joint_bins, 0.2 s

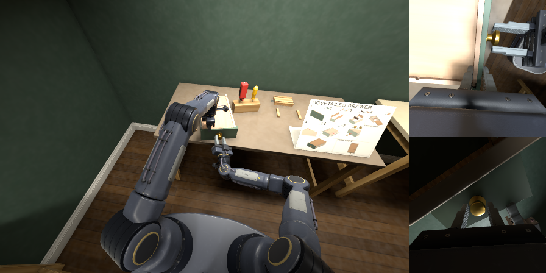R joints 31 110 50 85 139 61 139, 634 20 848, 97 25 -1, -22 87 44, 39. L joints -17 75 -22 43 1 68 115, 656 90 898, -1 0 -100, -97 -25 1, 18. Torso joints 573. Base. Camera 49 13 1581, 62 11 -78, 17 -99 0

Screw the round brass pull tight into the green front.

115 116 112 127 139 140 80 90 128 128 128 128 128 128 128 0 129 128 128 128
